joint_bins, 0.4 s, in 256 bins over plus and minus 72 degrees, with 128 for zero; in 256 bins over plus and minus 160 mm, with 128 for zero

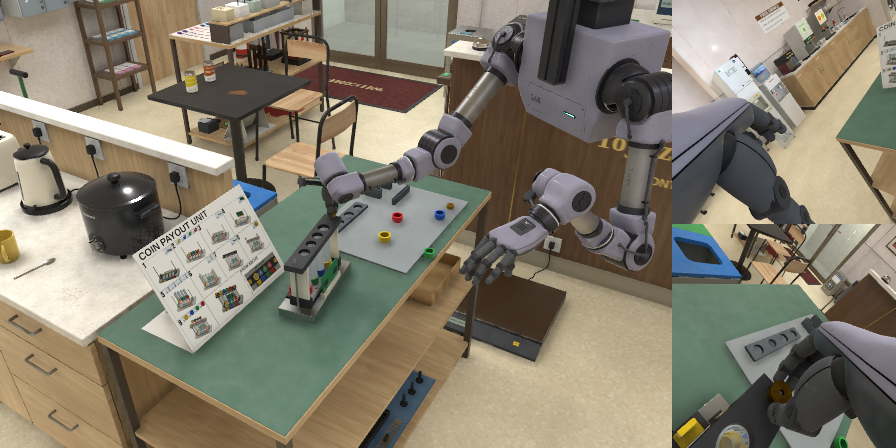R joints 41 -6 48 -36 -109 119, 559 -316 206, 0 0 -100, -51 -86 0, 20, tips 13 28 124, 22 64 126, 5 63 125, -12 42 56, -28 39 51. L joints 0 12 138 7 -80 11, 471 293 367, 34 -3 -94, -94 -3 -34, 96, tips 15 12 123, 26 -105 124, 5 -106 125, -16 -106 122, -40 -102 103. Torso joints 669. Base. Camera 1145 1072 1116, -34 -78 -53, -91 41 -3

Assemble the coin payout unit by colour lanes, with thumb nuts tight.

131 129 122 132 126 137 15 129 127 128 128 128 128 128 129 128 128 129 127 128 129 127 128 128 128 128 128 128 255 128 128 128 128 128 128 128 128 128 128 128 128 128 128 128 128 128 128 128
